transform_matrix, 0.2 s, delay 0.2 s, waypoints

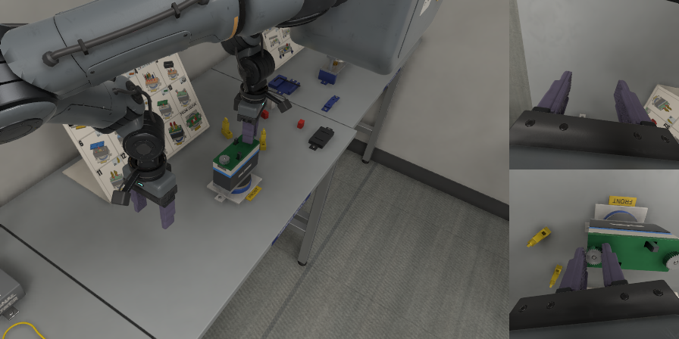R 243 -59 143, 0 0 -100, -25 97 0, 25. L 243 312 173, 0 0 -100, 100 0 0, 65. Base. Camera -190 706 858, 34 -64 -69, -84 -54 8
right matrix: -0.968 -0.251 0.000 0.243 -0.251 0.968 -0.002 -0.059 0.000 -0.002 -1.000 0.143; gripper: 0.025
left matrix: -0.002 1.000 0.000 0.243 1.000 0.002 0.000 0.312 0.000 0.000 -1.000 0.173; gripper: 0.065
base: 0.000 0.000 0.000

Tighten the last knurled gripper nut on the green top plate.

right matrix: -0.974 -0.225 0.000 0.243 -0.225 0.974 -0.001 -0.059 0.000 -0.001 -1.000 0.142; gripper: 0.035
left matrix: -0.013 1.000 -0.001 0.243 1.000 0.013 -0.001 0.312 -0.001 -0.001 -1.000 0.173; gripper: 0.066
base: -0.001 0.000 0.000
